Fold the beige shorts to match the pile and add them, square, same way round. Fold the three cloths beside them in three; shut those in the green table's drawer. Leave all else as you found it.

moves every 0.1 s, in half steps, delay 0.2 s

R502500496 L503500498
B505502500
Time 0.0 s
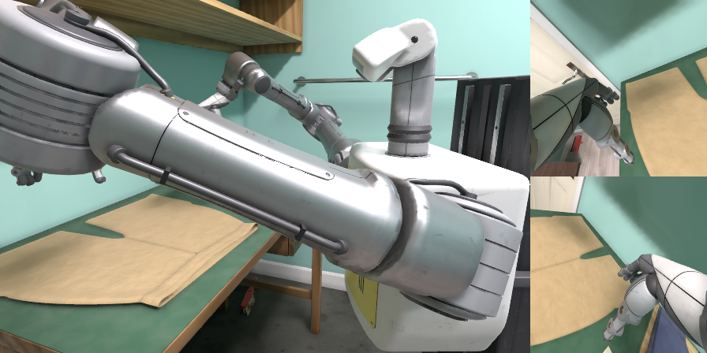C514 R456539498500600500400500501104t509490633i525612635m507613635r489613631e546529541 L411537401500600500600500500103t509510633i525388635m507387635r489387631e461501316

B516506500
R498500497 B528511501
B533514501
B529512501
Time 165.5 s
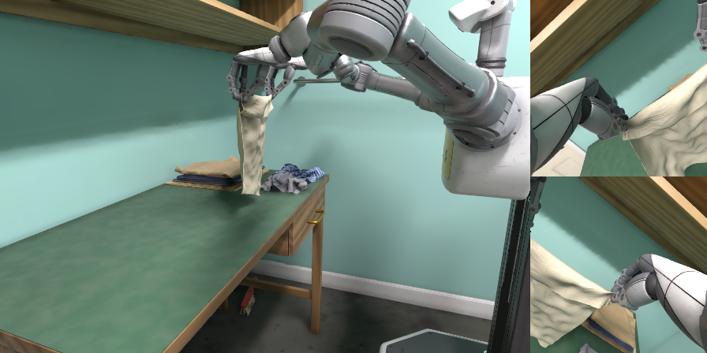C514 R504505539460591513413458527000t518547634i524560634m507554636r489552631e587491603 L483505488462591518582542462000t516462634i525450635m506450635r489448631e535476380

Rt506541475 Lt506456476
Rt506541475 Lt506456476
Rt506541475 Lt506456476
Rt506541475 Lt506456476
Rt506541475 Lt506456476
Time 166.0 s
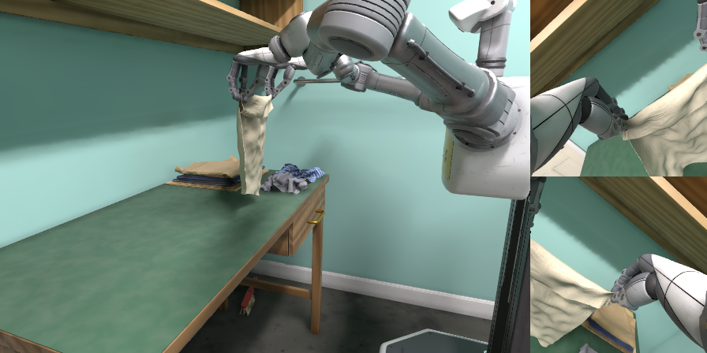C514 R504505539460591513413458527000t518547634i524560634m507554636r489552631e587491603 L483505488462591518582542462000t516462634i525450635m506450635r489448631e535476380

Rt506541475 Lt506456476
Rt506541475 Lt506456476 B497501501
Rt506541475 Lt506456476 B487503503
Rt506541475 Lt506456476 B472507506
Rt506541475 Lt506456476 B457510509
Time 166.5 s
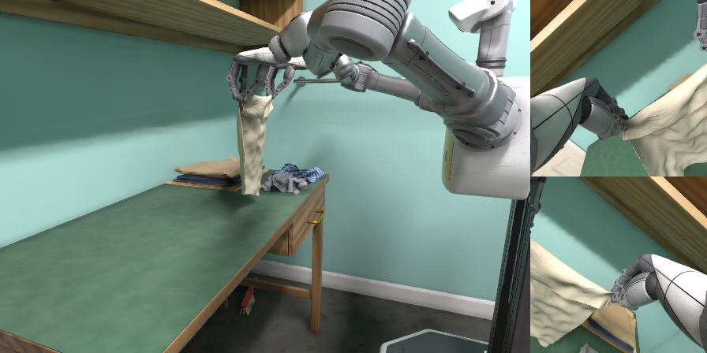C514 R504505539460591513413458527000t518547634i524560634m507554636r489552631e588491602 L483505487462591518582542462000t516462634i525450635m506450635r489448631e535476379

Rt506541475 Lt506456476 B448512511
Rt506541475 Lt506456476 B447512512
Rt506541475 Lt506456476 B454511511
Rt506541475 Lt506456476 B467507508
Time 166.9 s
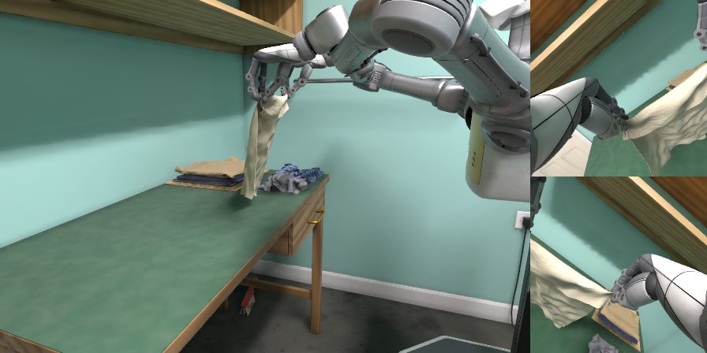C514 R518504523459591512413458524000t518547634i524560634m507554636r489552631e597491592 L498504471461590517583543464000t516462634i525450635m506450635r489448631e550476367

Rt506541475 Lt506456476 B485503504
Rt506541475 Lt506456476
Rt506541475 Lt506456476
Rt506541475 Lt506456476
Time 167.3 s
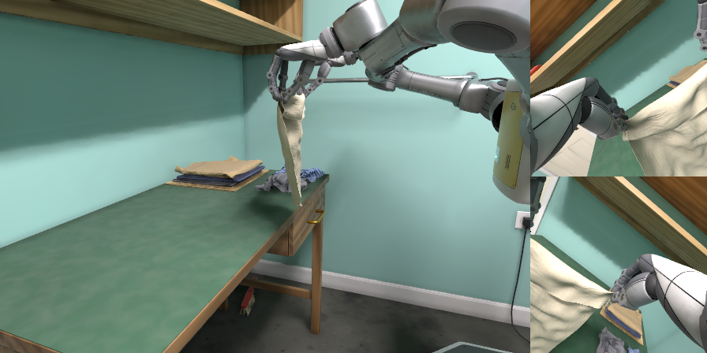C514 R526505514459591511412458523000t518547634i524560634m507554636r489552631e606492582 L508505461461590517584543466000t516462634i525450635m506450635r489448631e564476357

Rt506541475 Lt506456476
Rt506541475 Lt506456476
Rt506541475 Lt506456476
Rt506541475 Lt506456476
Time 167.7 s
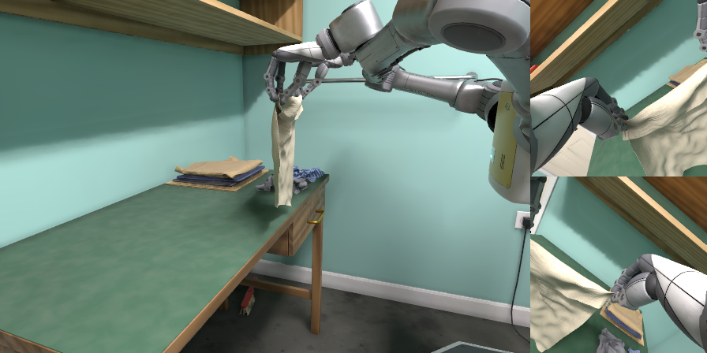C514 R526505514459591511412458523000t518547634i524560634m507554636r489552631e606491582 L507505462461591516584542466000t516462634i525450635m506450635r489448631e564476357

Rt506541475 Lt506456476
Rt506541475 Lt506456476
Rt506541475 Lt506456476
Rt506541475 L506498501t506456476
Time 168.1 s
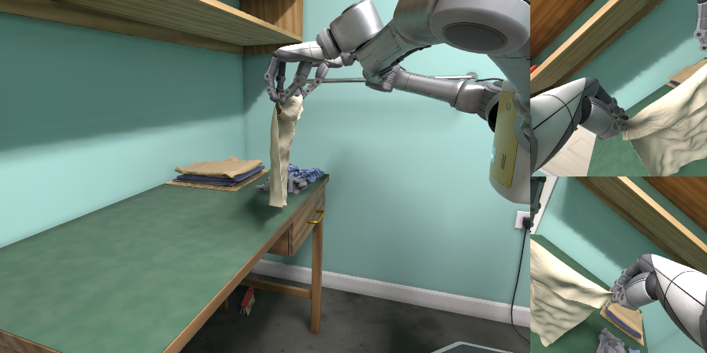C514 R525505515459591511412458523000t518547634i524560634m507554636r489552631e606491582 L506505462461591516584542465000t516462634i525450635m506450635r489448631e564476357

R514498502500502500500t506541475 L513506508499502498500t506456476
R528500505499502498500t506541475 L522516514t506456476
R542500507499504496500t506541475 L535528519498504497500t506456476
R549502507498506494500t506541475 L543540523497506495500t506456476
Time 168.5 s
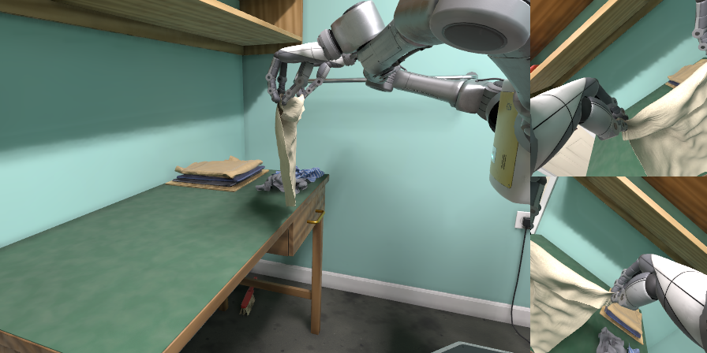C514 R527505515460591511412458524000t518547634i524560634m507554636r489552631e606491582 L508506463462591516584541465000t516462634i525450635m506450635r489448631e564476357

R539506504498506494500t506541475 L535552519497506492500t506456476
R523514501498504494500t506541475 L520562511498504494500t506456476
R507524500498502494500t506541475 L505568504499502496500t506456476
R500532497t506541475 L502572499498502497500t506456476e485528503
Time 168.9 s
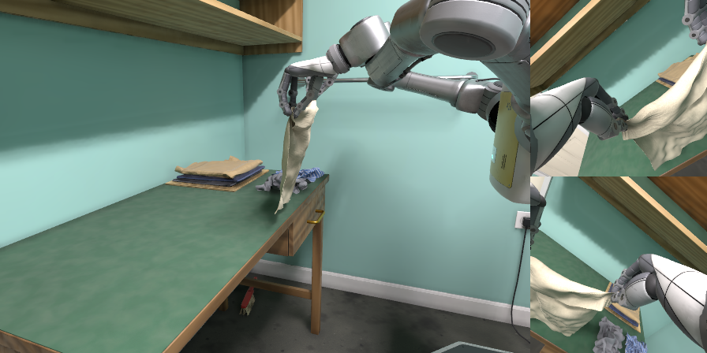C514 R535506516463592511412461527000t518547634i524560634m507554636r489552631e608491584 L515515467466593516584538461000t516462634i525450635m506450635r489448631e561478359

R499542496499500496500t506541475 L500572497t506456476
R501546494t506541475 L501568494499500498500t506456476
R500546493499500498500t506541475 L501562494499500498500t506456476
R499544491t506541475e492522496 L500554493499500498500t506456476
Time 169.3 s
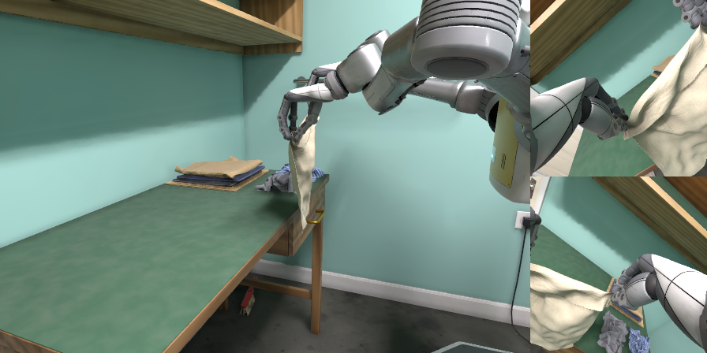C514 R535514515466594511411465528000t518547634i524560634m507554636r489552631e607494584 L515530466467593515584536460000t516462634i525450635m506450635r489448631e558484359

R499534491t506541475e493518497 L498542494t506456476
R500524493t506541475 L499530496499500498500t506456476
R502512496499500498500t506541475 L500516497t506456476
Rt506541475 Lt506456476
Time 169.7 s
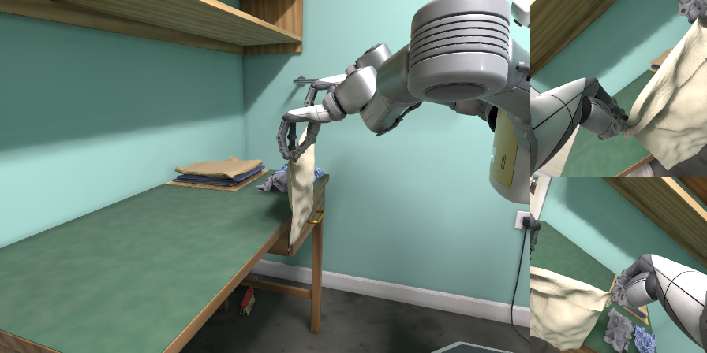C514 R534522513467594511410465528000t518547634i524560634m507554636r489552631e605498583 L514541465469594515585535460000t516462634i525450635m506450635r489448631e557491358

Rt506541475 Lt506456476
Rt506541475 Lt506456476
Rt506541475 Lt506456476
Rt506541475 Lt506456476
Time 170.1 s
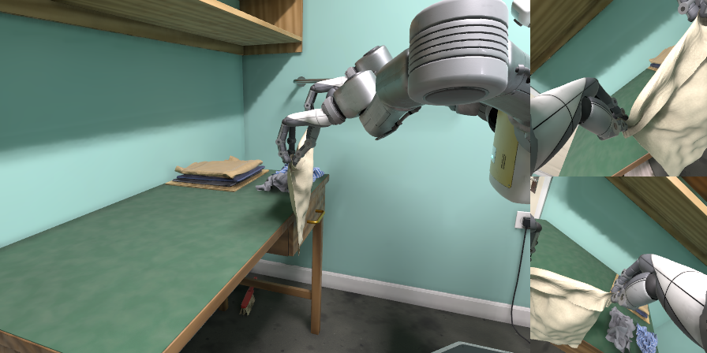C514 R534524513468594510410466528000t518547634i524560634m507554636r489552631e605500583 L514542465469594514585534460000t516462634i525450635m506450635r489448631e556492358

Rt506541475 Lt506456476
Rt506541475 Lt506456476
Rt506541475 Lt506456476
Rt506541475 Lt506456476
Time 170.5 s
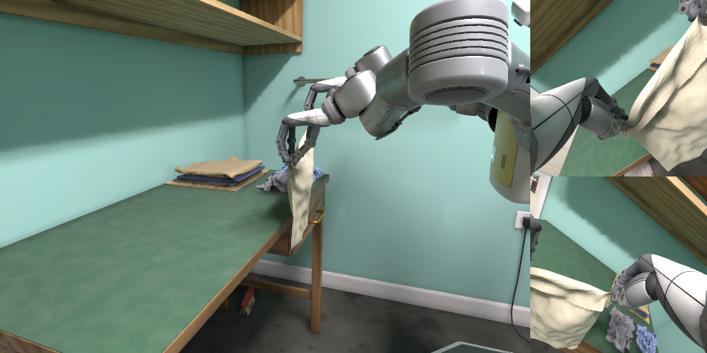C514 R534524513468594510410466528000t518547634i524560634m507554636r489552631e605500583 L514542465469594514585534460000t516462634i525450635m506450635r489448631e556492358

Rt506541475 Lt506456476
Rt506541475 Lt506456476
Rt506541475 Lt506456476
R501498502t506541475 L500496500t506456476
R489498508t506541475 L492496506t506456476
R473496514t506541475 L481496511t506456476
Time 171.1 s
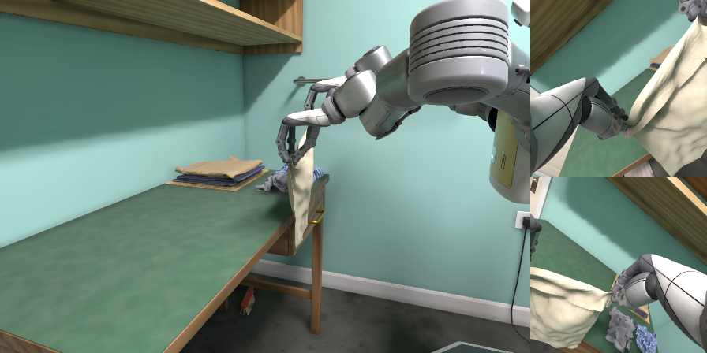C514 R534524513468594510410466528000t518547634i524560634m507554636r489552631e605500583 L514542465469594514585534460000t516462634i525450635m506450635r489448631e556492358

R456496521t506541475 L467496516t506456476e489496520
R442498526t506541475 L459496519t506456476
R436498528500500500500t506541475 L458496520499500498500t506456476
R436500528499500498500t506541475e493504493 L458500520t506456476
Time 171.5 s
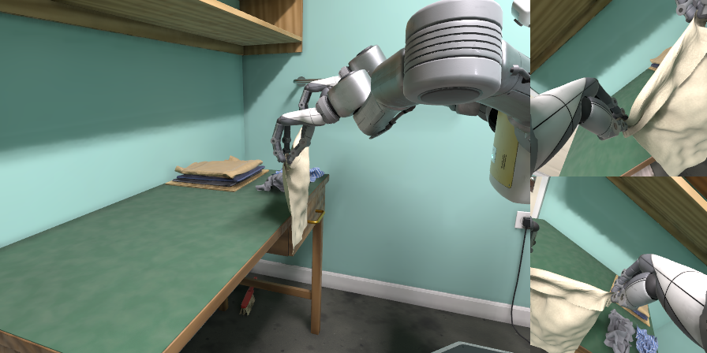C514 R528523515468594510410466528000t518547634i524560634m507554636r489552631e605500583 L510542466469594514585534460000t516462634i525450635m506450635r489448631e555491360

R438504527t506541475e491504491 L456504521t506456476
R440510525t506541475e490508490 L458506520500500500500t506456476
R438516527t506541475 L458508520t506456476
R439518528498500501500t506541475 L457510518500500500500t506456476
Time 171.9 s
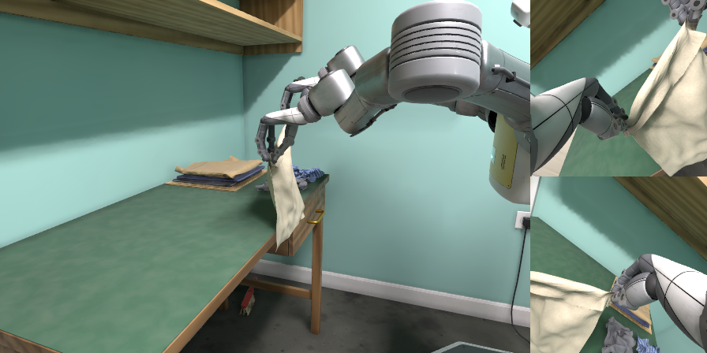C514 R515524520470595510410468528000t518547634i524560634m507554636r489552631e603501581 L500542470470595514585533460000t516462634i525449635m506450635r489448631e552491365

R441522527t506541475 L459514519500500500500t506456476
R442524526500500500500t506541475 L459516519t506456476
R444528525t506541475 L461518518500500500500t506456476e483510532
R446532524500500500500t506541475 L461520518499500498500t506456476
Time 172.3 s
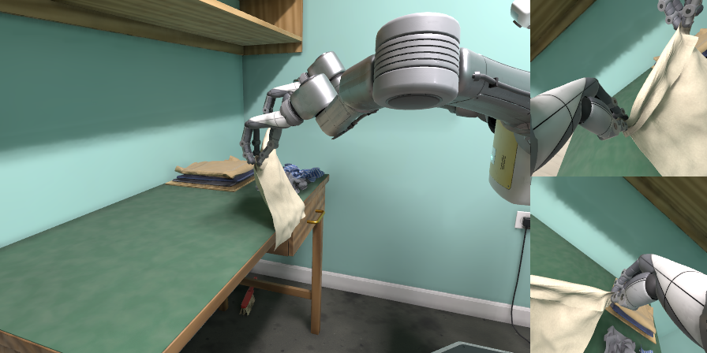C514 R502528525470595509409469529000t518547634i524560634m507554636r489552631e600504579 L491545474471595513586531459000t516462634i525449635m506450635r489448631e549494370

R446536524t506541475 L464522518t506456476
R447540522t506541475 L465524517t506456476
R450542523498500501500t506541475 L466526514500500500500t506456476
R453544521t506541475e483522475 L469530515t506456476
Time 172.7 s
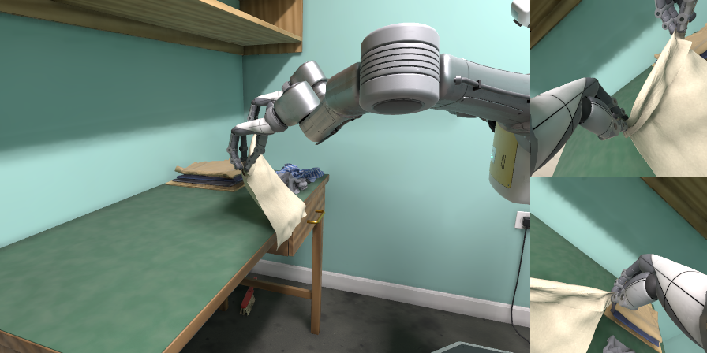C514 R490535530472595510409470529000t518547634i524560634m507554636r489552631e597508575 L482550478473595513586530459000t516462634i525449635m506450635r489448631e546496376

R455548519500500500500t506541475e479524471 L470530516500500500500t506456476
R458548520500500500500t506541475 L472532515500500500500t506456476
R461552518t506541475 L472534512t506456476
R463556517500500500500t506541475 L475538513499500498500t506456476
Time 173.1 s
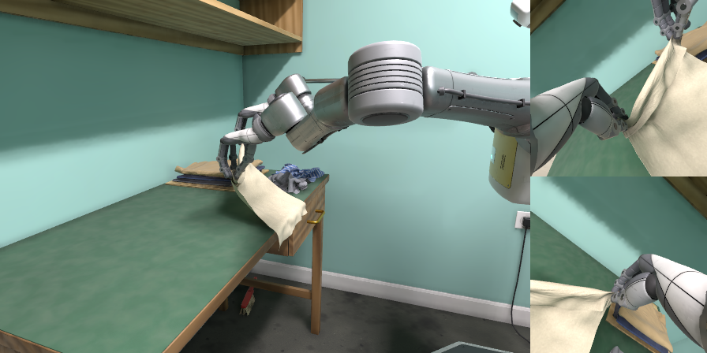C514 R479544534472596509409471529000t518547634i524560634m507554636r489552631e594512570 L475556481474596512586529459000t516462634i525449635m506450635r489448631e543501381

R466558514t506541475 L476538512t506456476
R470560514499500498500t506541475 L478538511t506456476
R475562513t506541475 L481540511500500500500t506456476e491530529
R476562512t506541475 L484540509t506456476e492526530
